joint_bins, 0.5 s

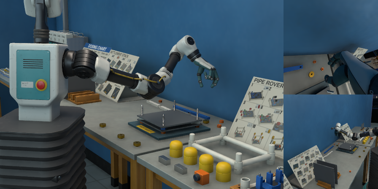R joints 55 50 68 -3 -110 53, 423 -689 195, -12 0 -99, -5 -100 1, 35, tips 15 22 124, 24 72 125, 6 72 125, -10 40 66, -21 39 60. Torso joints 240. Base. Camera -1659 -657 615, 97 13 -22, 14 -99 0

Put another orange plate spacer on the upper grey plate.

80 147 110 189 202 110 94 128 128 128 128 128 128 128 128 128 128 128 128 128 128 128 128 128 128 128
